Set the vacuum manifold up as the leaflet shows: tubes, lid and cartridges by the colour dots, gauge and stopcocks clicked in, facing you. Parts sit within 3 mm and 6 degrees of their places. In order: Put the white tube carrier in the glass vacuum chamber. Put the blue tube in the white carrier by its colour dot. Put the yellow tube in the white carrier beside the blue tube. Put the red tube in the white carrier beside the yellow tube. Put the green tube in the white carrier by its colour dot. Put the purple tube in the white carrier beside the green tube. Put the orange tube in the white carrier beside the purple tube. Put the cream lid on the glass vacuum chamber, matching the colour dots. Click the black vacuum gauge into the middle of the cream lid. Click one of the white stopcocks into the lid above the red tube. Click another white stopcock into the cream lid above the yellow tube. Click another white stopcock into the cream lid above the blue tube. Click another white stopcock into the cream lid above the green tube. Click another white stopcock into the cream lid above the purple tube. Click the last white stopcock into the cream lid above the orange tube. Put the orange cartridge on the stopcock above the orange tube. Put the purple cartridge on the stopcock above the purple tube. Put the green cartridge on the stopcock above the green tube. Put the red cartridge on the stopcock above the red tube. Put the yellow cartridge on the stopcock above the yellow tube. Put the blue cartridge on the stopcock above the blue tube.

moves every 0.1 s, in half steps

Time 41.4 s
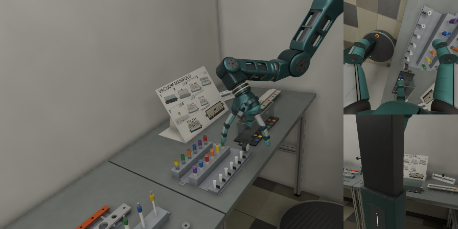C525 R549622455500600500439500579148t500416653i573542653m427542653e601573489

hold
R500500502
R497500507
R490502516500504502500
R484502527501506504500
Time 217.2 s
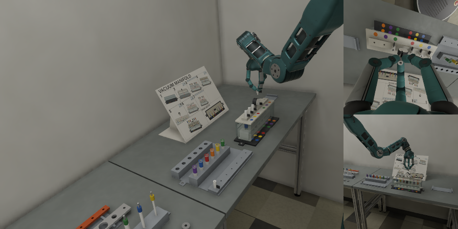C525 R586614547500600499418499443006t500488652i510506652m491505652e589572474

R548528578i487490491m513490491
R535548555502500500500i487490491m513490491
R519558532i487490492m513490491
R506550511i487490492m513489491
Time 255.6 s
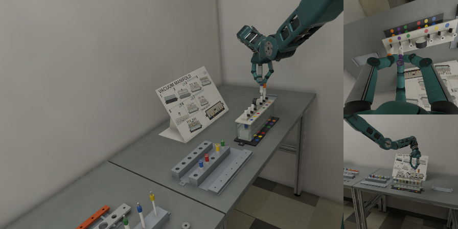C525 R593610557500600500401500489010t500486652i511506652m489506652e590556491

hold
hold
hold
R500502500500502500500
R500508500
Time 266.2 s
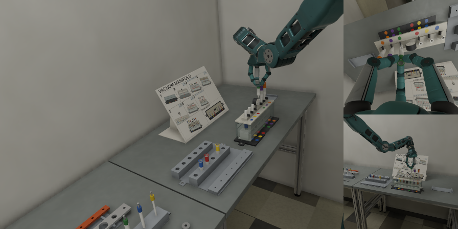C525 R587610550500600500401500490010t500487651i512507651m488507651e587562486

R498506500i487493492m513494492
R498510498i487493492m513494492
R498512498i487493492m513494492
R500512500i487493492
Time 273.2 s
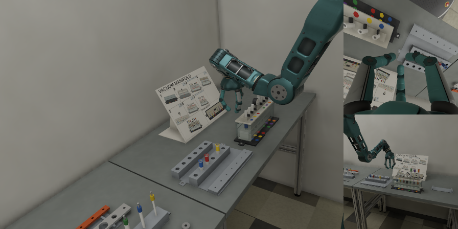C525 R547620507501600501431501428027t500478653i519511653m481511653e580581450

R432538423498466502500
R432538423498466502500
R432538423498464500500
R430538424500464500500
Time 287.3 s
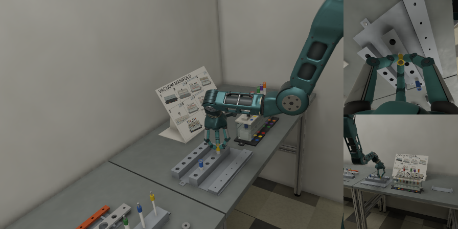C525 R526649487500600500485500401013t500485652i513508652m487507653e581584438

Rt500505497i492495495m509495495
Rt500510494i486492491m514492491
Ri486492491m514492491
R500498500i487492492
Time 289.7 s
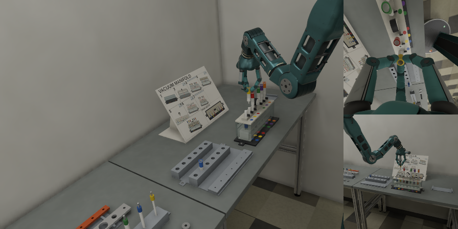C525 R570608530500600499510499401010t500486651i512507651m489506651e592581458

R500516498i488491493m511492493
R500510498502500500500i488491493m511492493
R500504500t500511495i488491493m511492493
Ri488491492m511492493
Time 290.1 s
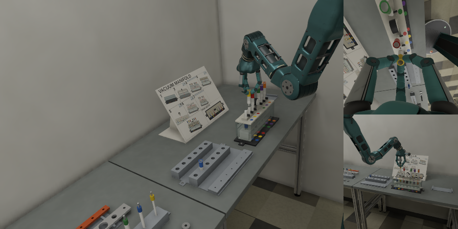C525 R571610530500600500510500401010t500486651i512507651m489506651e593582457

Ri488491492m511492493
Ri488491492m511492493
Ri488491492m511492493
Ri488491492m511492493
Ri488491492m511492493
Ri489491492m511492493
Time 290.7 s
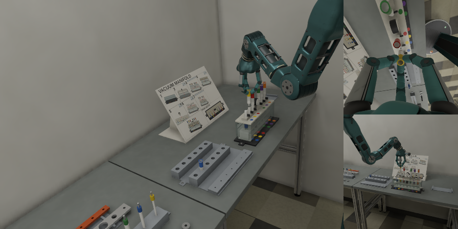C525 R570610530500600500510500401010t500486651i512507651m489506651e593582457

Ri489491492m511492493
R500504500502500498500i489491492m511492493
R500510500504500497500i489491493m511492493
R500512500504500497500i489491493m511492493
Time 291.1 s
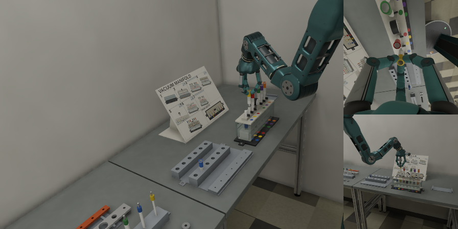C525 R570611530501600501510501401010t500486651i512507651m489506651e593582456

R500510498i489490493m511492493
R500510498i489490493m511492493
R500512500i489490493m511492493
R500512500i489490493m511492493
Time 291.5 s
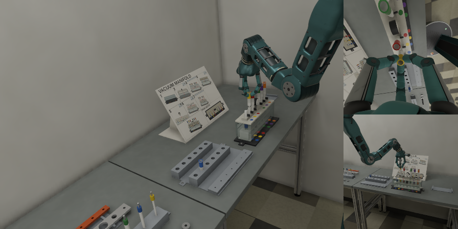C525 R570614530502600502510502401010t500486651i512507651m489506651e593583455

R500510500i489490493m511492493
R500510500i489490493m511492493
R500510500i489490493m511492493
Ri489490493m511492493
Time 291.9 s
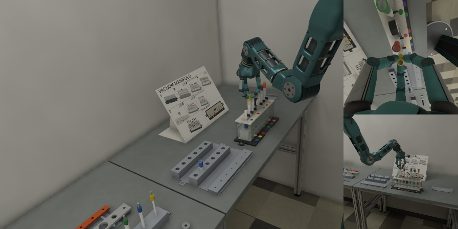C525 R570616530502600502510502401010t500486651i512507651m489506651e593583454

R500502500i489490493m511492493
Ri489490493m511492493
Ri489490493m511492493
Rt500509495i490491494m510493494
Rt500504498i495496498m505497498
Rt500499500i501500500m499500500
Rt500499500
Rt500498500i501501500m499501500
Ri501501500m499501500
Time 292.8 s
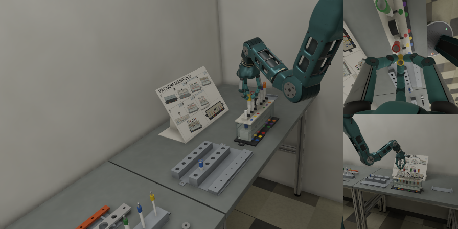C525 R570616530502600502510502401014t500484651i513508651m487507651e593583454

Rt500499500
hold
Rt500499500m498501500
Rt500498501i502501501m497502501
Rt500498501
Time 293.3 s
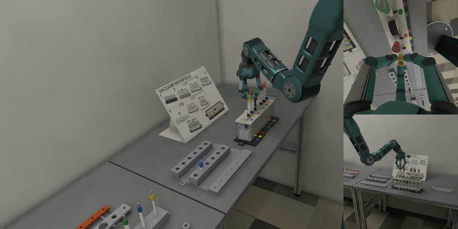C525 R570616530502600502510502401017t500483652i514508651m486508652e594583454

Rt500498501i502501501
hold
Ri501501500m499501500
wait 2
R500492500
R500482500t500499500i501501500m499501500
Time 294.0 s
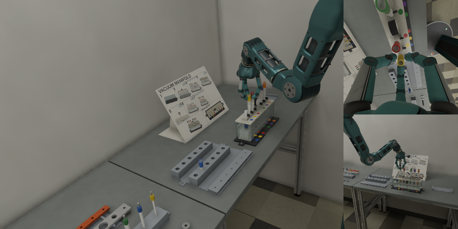C525 R570616530502600502510502401022t500481653i517510652m483510652e593583454

R498466498t500497500i502501500m498501500
R495452495i502501500
R481458479500502500500
R463478457498506500500
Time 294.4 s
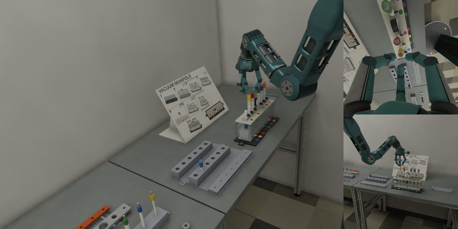C525 R570608529502600502510502401026t500478653i518511652m482511652e592582456

R446500439498508500500
R435516429498508500500
R430528426500508500500
R432534425500508500500
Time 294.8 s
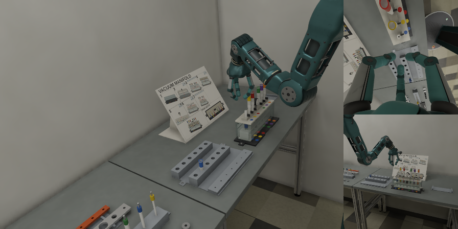C525 R557609516501600502505501400027t500478653i519511652m481511652e589584448

R432536427498508500500
R434538427498508500500
R434540427498508500500
R434542427498508500500
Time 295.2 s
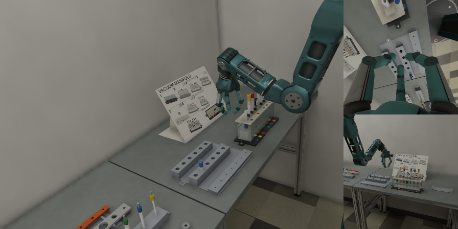C525 R541618499502600501498501400027t500478653i519511652m481511652e586585441

R432542427498508502500
R435542429498506502500
R435542429498506502500
R435542429498508500500
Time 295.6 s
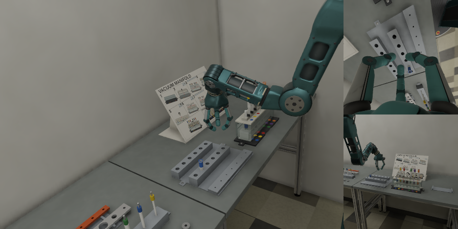C525 R527627484501600501493501400027t500478653i519511652m481511652e582585437

R435542429498508500500
R435542429498508502500
R437544433500508502500
R442546436500506502500
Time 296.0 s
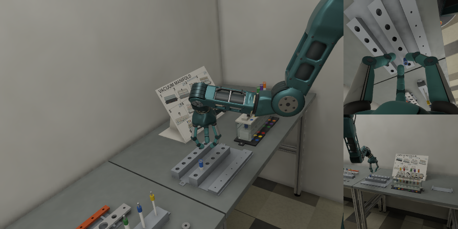C525 R513636469501600501487501401027t500478653i519511652m481511652e574582434

R456548452498504502500
R476550473
R491542491498502500500
R500528498
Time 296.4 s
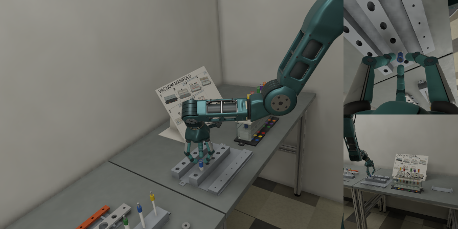C525 R506646462500600500484500401027t500478653i519511652m481511652e567580433

R500516500
R500508500
hold
hold
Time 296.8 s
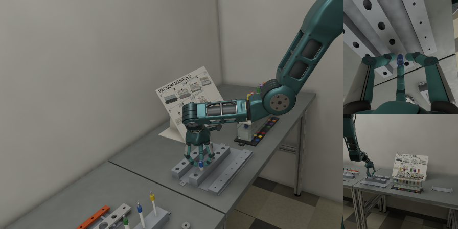C525 R506649462500600500484500401027t500478653i519511652m481511652e567580433

R500502502
Rt500503500i498499500m502499500
Rt500509500i493496500m507496500
Rt500505500i497498500m503498500
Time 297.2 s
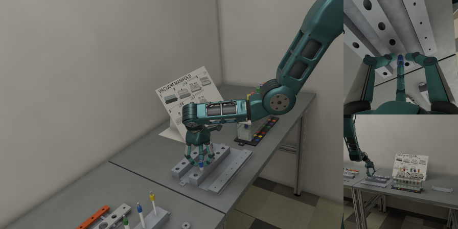C525 R506649462500600500484500401022t500481653i517510652m483510652e567580433

Rt500505498i494497498m506496498
Rt500502500i499499500m502499500
Rt500504500i497498500m503498500
Rt500501499i499499499m501499499
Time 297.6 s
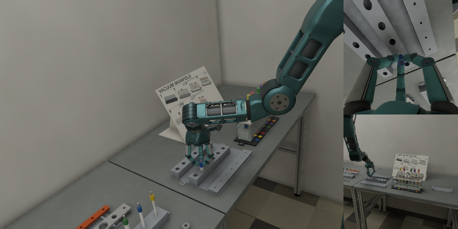C525 R506649462500600500484500401014t500486653i514508652m487508652e567580433

Rt500505496i492495495m508495495
Rt500509494i486492491m514492491
Rt500511495i486492492m514492492
R500498500
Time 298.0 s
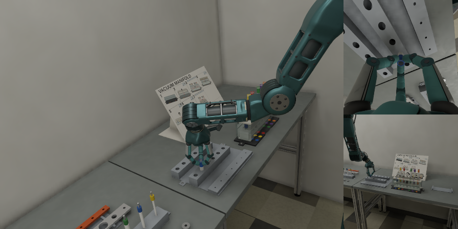C525 R506649462500600500484500401010t500487651i512507651m488507651e567580433

R500488500
R500474500t500509495
R500450500m514492492
R500430500
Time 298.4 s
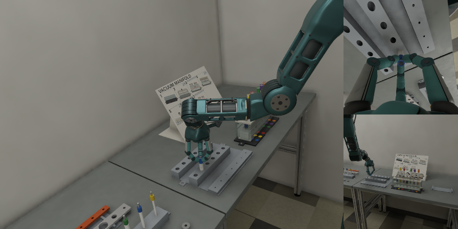C525 R506643462500600500484500401010t500487651i512507651m488507651e568580433

R505426505500498500500
R514430514
R534440535500496500500
R553448557500494500500
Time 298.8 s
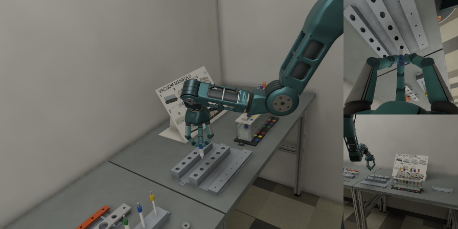C525 R509628465500600500486500401010t500487651i512507651m488507651e571581434

R565454571500492500500
R570458576500490500500
R572460578502490498500
R572460578502490498500
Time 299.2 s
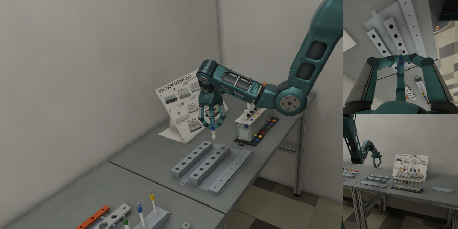C525 R524619481500600500492500400010t500487651i512507651m488507651e579584437

R570462576500492500500
R572464576500492500500
R572464576502490500500
R572464578502490500500
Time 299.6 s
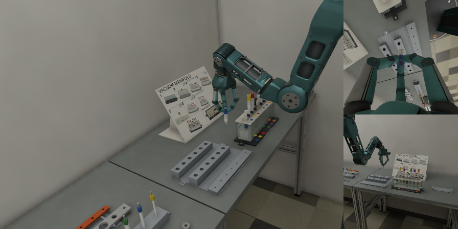C525 R540611497499600500499500400010t500487651i512507651m488507651e585585442

R575466580502490500500
R575470580500492500500
R572478578500492498500
R570486574502490498500
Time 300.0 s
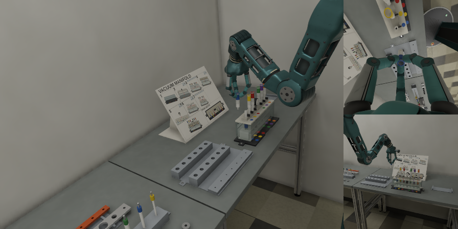C525 R556604514499600499506499400010t500487651i512507651m488507651e588583451

R555508558502492500500
R538526541
R519530519500498500500
R505524505
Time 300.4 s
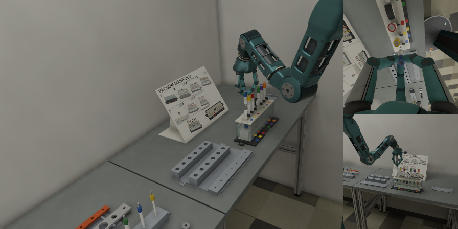C525 R565608523499600499510499401010t500487651i512507651m488507651e591583454

R500516500
R498508498
R500504498
hold
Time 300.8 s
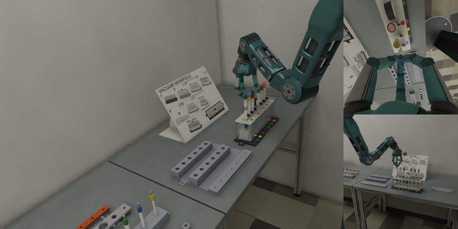C525 R565610523500600500510500401010t500487651i512507651m488507651e592583453

hold
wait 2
R500502500
R500506500
R500510500
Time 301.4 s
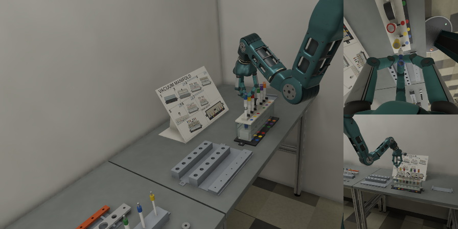C525 R565611523500600500510500401010t500487651i512507651m488507651e592583452

R500512500502500500500
R500510500
R500510500
R500510500
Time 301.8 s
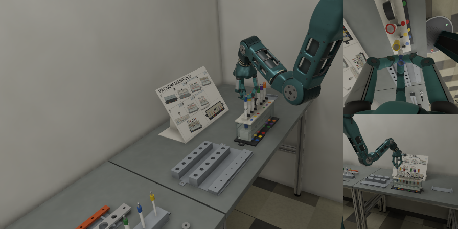C525 R565613523500600501510501401010t500487651i512507651m488507651e592584451

R500510500
R500510500
R500510500
R500510500
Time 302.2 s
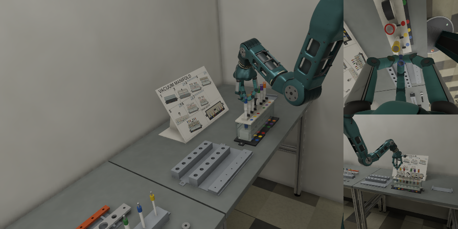C525 R565615523500600501510501401010t500487651i512507651m488507651e593584450

hold
R500502500
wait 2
Rt500505498i492496496m508496496
Rt500501500i499500500m501500500
Rt500499500i501500500m499500500
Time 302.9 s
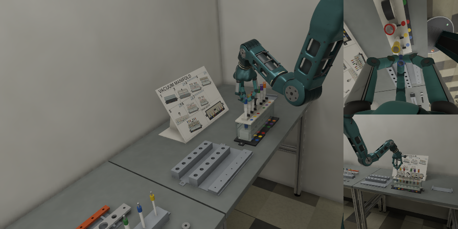C525 R565616523500600501510501401012t500486651i513507651m487507651e593584450

Rt500499500i501501500m499501500
Rt500498500i501501500m499501500
hold
hold
Rt500500499
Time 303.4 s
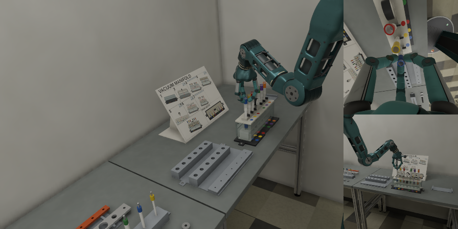C525 R565616523500600501510501401015t500484651i514508651m486508652e593584450

Rt500498500i501501500m499501500
Rt500497501i502501501m498501501
Ri502501501m498501501
Rt500498501i502501501m498501501
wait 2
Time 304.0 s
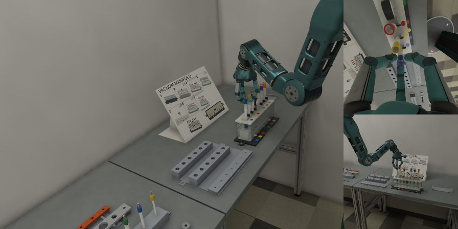C525 R565616523500600501510501401021t500481652i516509652m484509653e593584450

R500490500
R500476500t500497500i503502500m497502500
R502458498t500491500i508504500m492504500
R505446491t500487500i512507500m488507500
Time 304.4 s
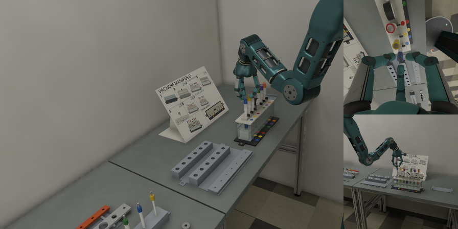C525 R565610523500600501510501401031t500475652i521512652m479512652e592584451

R516448469t500484500i515508500m485508500
R528460443498500498500
R541474421
R545484412
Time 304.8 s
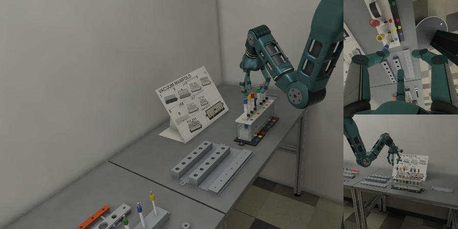C525 R571602510500600501510501401059t500462652i533519652m467519653e594585447

R542492419t500499500
R535496434
R524498456
R514500472
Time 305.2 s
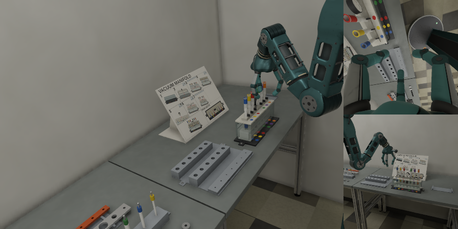C525 R578601498500600501510501401061t500461652i533519652m467519653e600588436

R506500487
hold
hold
hold
R510502502500504500500t500494500i505503500m495503500
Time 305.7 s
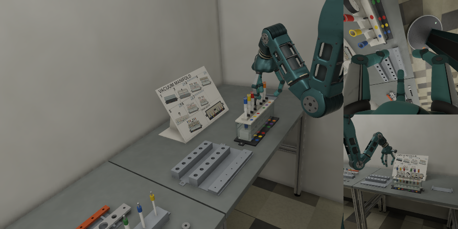C525 R578601496500600500510500401061t500461652i533519652m467519653e600588434

R525502502500510500500t500489500i510506500m490506500
R545500505500516500500t500490500
R564500507500522500500
R572500509500526500500
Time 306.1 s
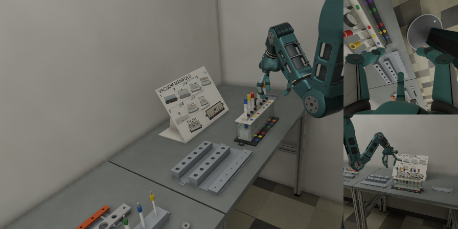C525 R587601497500600500499500400082t500451652i543525652m457525653e602588433

R570498510500526500500
R554498506500518498500
R533500503500512498500
R514500502
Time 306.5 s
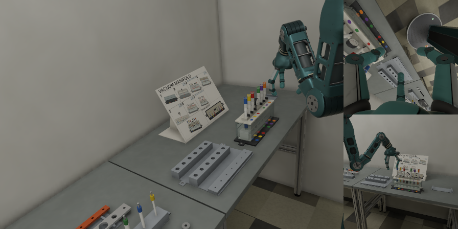C525 R598601498500600500486500401083t500450652i543525652m457525653e603588433

hold
R500500500
hold
hold
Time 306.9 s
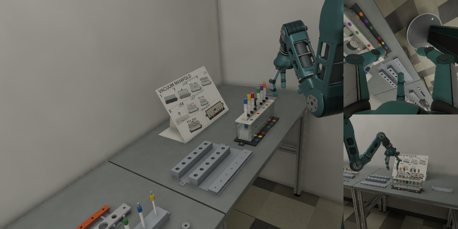C525 R599601498500600500484500401083t500450652i543525652m457525653e603588433

hold
hold
R500500500
hold
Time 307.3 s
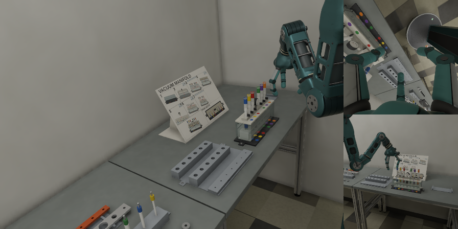C525 R599601498500600500484500401083t500450652i543525652m457525653e603588433

done
